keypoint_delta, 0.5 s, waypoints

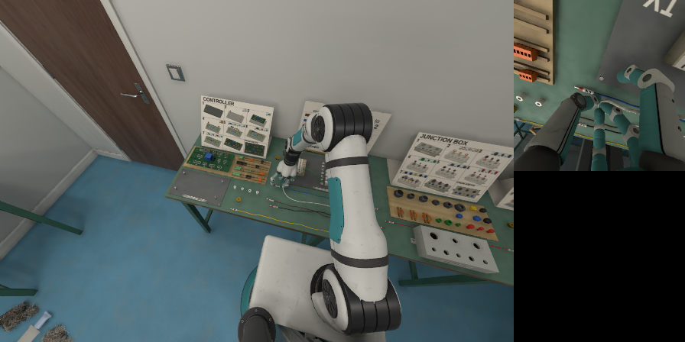R 142 866 503, -10 98 -15, 64 -5 -77, 9, tips 0 -9 147, 53 -17 147, 6 8 147, -11 15 147, -53 -17 146. Base. Camera 1760, 0 83 55, 100 0 0

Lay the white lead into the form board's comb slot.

R502453474519503521518505532t500501500i500500500m500500500r501500500l499500500 B500500500
